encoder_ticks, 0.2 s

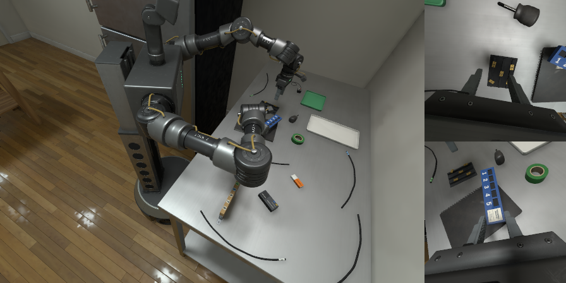R joints 99 38 -96 126 -52 -26 -50, 540 -97 961, 52 48 -71, 67 -74 0, 39. L joints 117 -4 -145 52 -58 55 -71, 675 147 991, 0 0 -100, -62 -78 0, 56. Torso joints 655. Base. Camera 243 -776 1639, 5 65 -76, 100 -1 6
3180,2478,954,3487,1453,1754,1478,39,3380,2008,402,2638,1385,2672,1245,56,655,0,0,2048

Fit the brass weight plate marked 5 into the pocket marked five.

3201,2404,942,3525,1408,1700,1606,29,3344,2018,446,2625,1345,2620,1208,56,656,0,0,2048
